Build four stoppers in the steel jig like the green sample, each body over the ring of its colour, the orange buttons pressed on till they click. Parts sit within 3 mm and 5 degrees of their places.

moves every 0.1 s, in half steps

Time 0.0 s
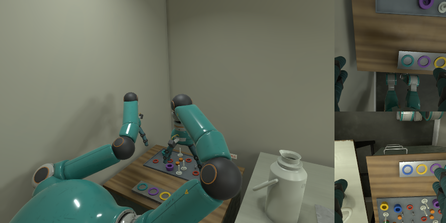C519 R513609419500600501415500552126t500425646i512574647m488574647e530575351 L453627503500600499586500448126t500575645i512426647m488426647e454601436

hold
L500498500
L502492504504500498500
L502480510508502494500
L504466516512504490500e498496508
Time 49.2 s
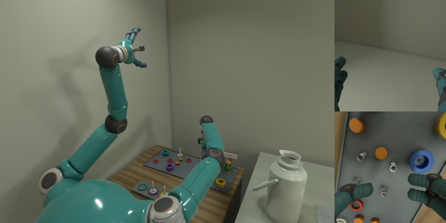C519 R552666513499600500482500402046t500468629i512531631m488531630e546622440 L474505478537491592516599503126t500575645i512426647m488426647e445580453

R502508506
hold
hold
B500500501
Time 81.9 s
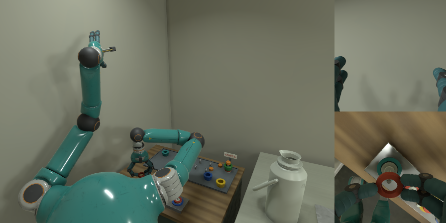C519 R461664479500600501597500523030t500474630i512522631m488521631e533624489 L426505495488491599512599511126t500575645i512426647m488426647e413580459

R498500492
hold
hold
R500504504t500507497i500494497m500494497
R502508506498498500500t500513494i500490495m500490495
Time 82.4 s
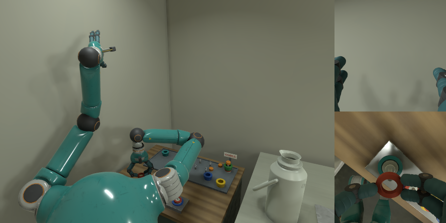C519 R461665478500600500597500523030t500474630i512522631m488521631e533624489 L426505495488491599512599511126t500575645i512426647m488426647e413580459

R502510504t500518491i500485493m500485493
R500512500
R500522498t500520489i500484492m500484492
R500536500t500520489
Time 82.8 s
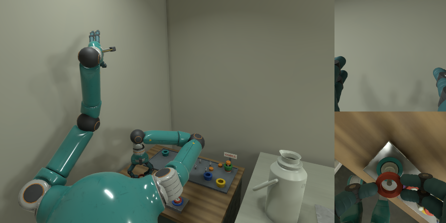C519 R461668479500600499597500524030t500474630i512521631m488521631e533626489 L426505495488491599512599511126t500575645i512426647m488426647e413580459

R500548500
R500552500
R498546500
R498536500
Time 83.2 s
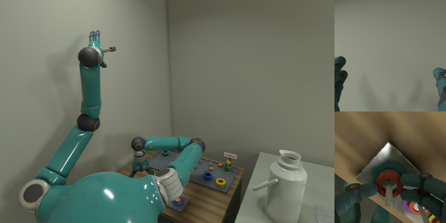C519 R461678479500600499597500524029t500475631i512521631m488521631e534632489 L426505495488491599512599510126t500575645i512426647m488426647e413580459

R500528498
R500524498
R500520500
R502518500
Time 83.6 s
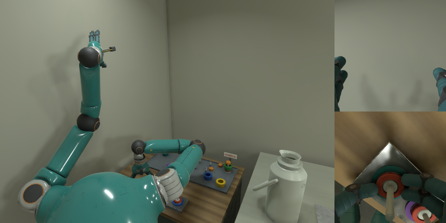C519 R461681479499600500597501524030t500475629i512523631m488522631e534635488 L426505495488491599512599511126t500575645i512426647m488426647e413580459

hold
Rt500517493
R502512500t500513495i500487495m500487495
R502506500t500505499i500495499m500495499
R502502500t500499500i500501500m500501500
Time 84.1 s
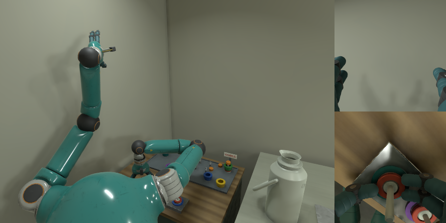C519 R461682479499600500597501524029t500476628i512522631m488522631e535635488 L426505495488491599512599511126t500575645i512426647m488426647e413580459

R502500500t500498500i500502500m500502500
R502498500t500497500i500504500m500503500
R500482502t500496500i500505500m500504500e498482502
R502462506t500493502i500507500m500507500
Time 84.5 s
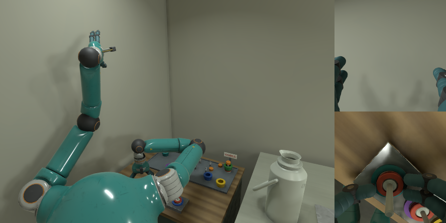C519 R461679479500600500597500524037t500472628i512527631m488525631e534633488 L426505495488491599512599511126t500575645i512426647m488426647e413580459

R505454520t500496502i500505500
R511458532
R513480532
R509500524
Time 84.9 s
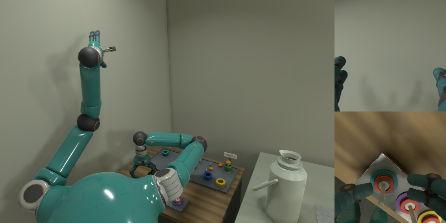C519 R463673485500600499597500524045t500469629i512530631m488530631e536629487 L426505495488491599512599511126t500575645i512426647m488426647e413580459

R506508514
hold
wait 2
Rt500498502i500502502m500502502
Rt500490510i500511509m500511509
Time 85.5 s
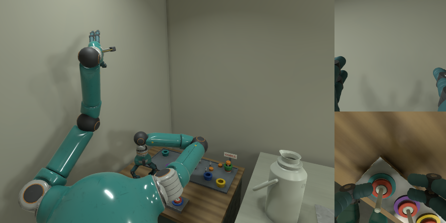C519 R464673486500600500597500524047t500467631i512532632m488532632e537629487 L426505495488491599512599511126t500575645i512426647m488426647e413580459

Rt500478516i500527516m500527516
Rt500465514i500532514m500532514
Rt500467506i500527507m500527507
Rt500478500
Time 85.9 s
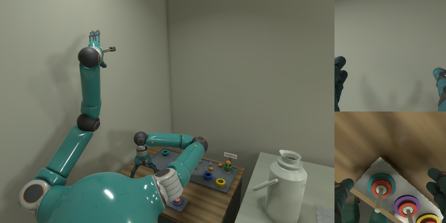C519 R464673486500600500597500524119t500431647i512567647m488567647e537629487 L426505495488491599512599511126t500575645i512426647m488426647e413580459

Ri500510499m500510499
hold
hold
R504494514t500511500i500490500m500490500
R509486532t500513500i500488500m500488500
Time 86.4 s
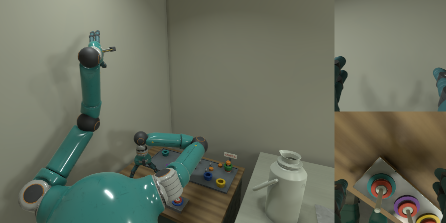C519 R464673487500600500597500524126t500428646i512572647m488572647e537629487 L426505495488491599512599511126t500575645i512426647m488426647e413580459

R516486553t500512500i500489500m500489500
R522490565t500508500i500489500m500490500
R524492571t500506500i500489500m500489500
R524494573t500505500i500489500m500489500
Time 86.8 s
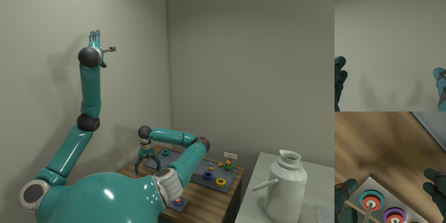C519 R468670498500600499597500524100t500440646i512558647m488558647e540629485 L426505495488491599512599511126t500575645i512426647m488426647e413580459

R524496573t500505500i500489500m500489500
R526496575t500506500i500489500m500489500e502492498
R526498575t500507500i500489500m500489500
R524498575t500508500i500490500m500490500
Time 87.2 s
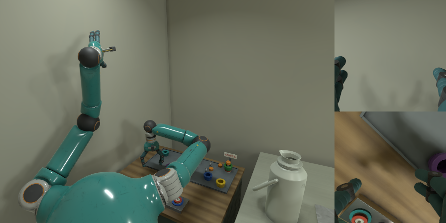C519 R473669514500600499597501524081t500447646i512545647m488545647e540628485 L426505495488491599512599511126t500575645i512426647m488426647e413580459

R524500575t500509500i500495500m500495500
R524498573t500509500i500496500m500496500
R524498573t500509500
R524500575t500501499i500496499m500495499
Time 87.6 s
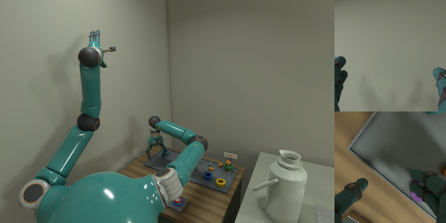C519 R479669532500600499597501524062t500458646i512537647m488537647e536628487 L426505495488491599512599511126t500575645i512426647m488426647e413580459

R524502575t500510498i500489498m500489498
R524502575t500503500i500498500m500498500
R526502575504502500500t500502500i500503500m500503500
R526504575i500506501m500506501
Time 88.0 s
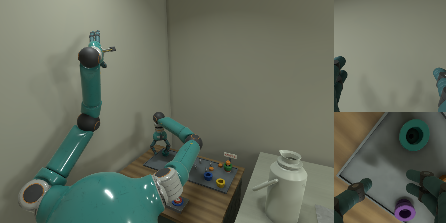C519 R484669546499600499597501524050t500464645i512531646m488532646e530628491 L426505495488491599512599511126t500575645i512426647m488426647e413580459

R524504571
R520504567
R516508553
R511510536
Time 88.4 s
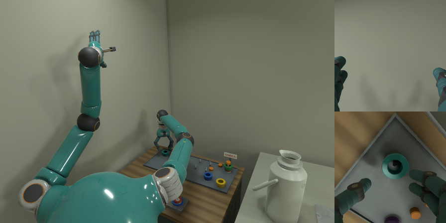C519 R490671561499600499597501523057t500462645i512536647m488536647e519627494 L426505495488491599512599510126t500575645i512426647m488426647e413580459

R507506518502500498500
R502502506
hold
hold
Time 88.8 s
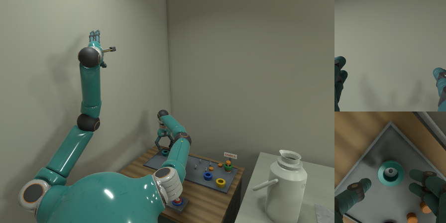C519 R490671564500600500597500523057t500462645i512536647m488536647e517626495 L426505495488491599512599511126t500575645i512426647m488426647e413580459

R500512500
R500528500t500504500i500496500m500496500
R500540500t500505500i500495500m500495500
R500542500t500505500i500495500m500495500
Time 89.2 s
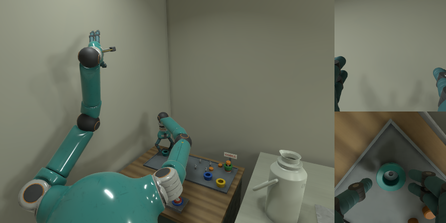C519 R490676564500600500597500523052t500465645i512534647m488534647e518629495 L426505495488491599512599511126t500575645i512426647m488426647e413580459

R500528498t500505500i500495500m500495500
R500510500t500505500i500495500m500495500
Rt500505500i500495500m500495500
Rt500501500i500499500m500499500
Rt500507499i500495499m500495499
Rt500514496i500490497m500490497
Rt500518494i500486496m500486496
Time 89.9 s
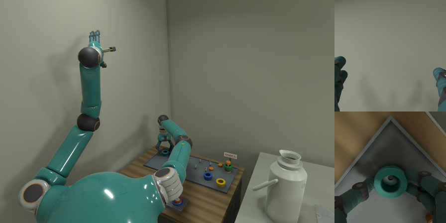C519 R490680564500600500597500523042t500470646i512529647m488529647e518631495 L426505495488491599512599511126t500575645i512426647m488426647e413580459

hold
R500498498t500518495i500486497m500486497
R496484490
R493468476
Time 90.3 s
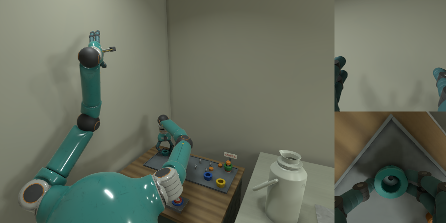C519 R490679563500600500597500523041t500471645i512529646m488529646e519630495 L426505495488491599512599510126t500575645i512426647m488426647e413580459

R483462449
R476464425
R471468413
R469472409498500502500
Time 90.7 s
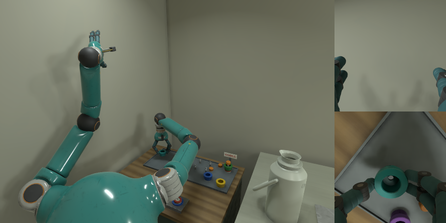C519 R486672551500600501597500523041t500471645i512529647m488529647e530629491 L426505495488491599512599511126t500575645i512426647m488426647e413580459

R469474407
R471476407e533486483
R469476407498500500500e531470481
R467476405e522470485
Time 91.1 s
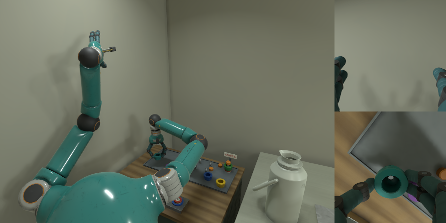C519 R479666529500600501597500523041t500471645i512529647m488529647e538625486 L426505495488491599512599511126t500575645i512426647m488426647e413580459

R467476405e516482488
R469478405e506486494
R469478407e504486496
R469480407e498488500
